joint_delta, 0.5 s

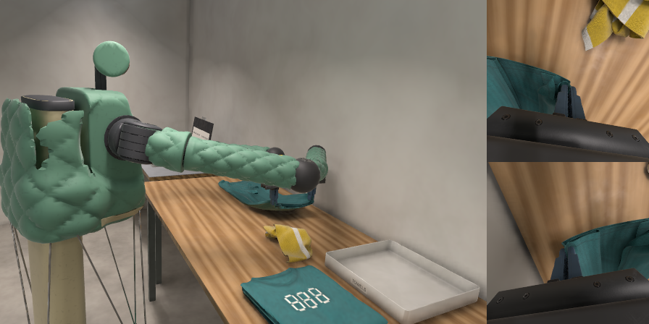R joints 77 48 -81 81 83 -90 -38, 896 -380 99, -5 1 -100, -94 33 5, 4. L joints 75 -2 -83 83 70 -94 154, 701 -315 99, 5 -1 -100, -94 33 -5, 3. Torso joints 651. Base. Camera -517 -1306 644, 70 68 -23, 71 -71 5

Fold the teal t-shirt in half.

R541501510509517447509496 L532501536516534464508497 B500500500
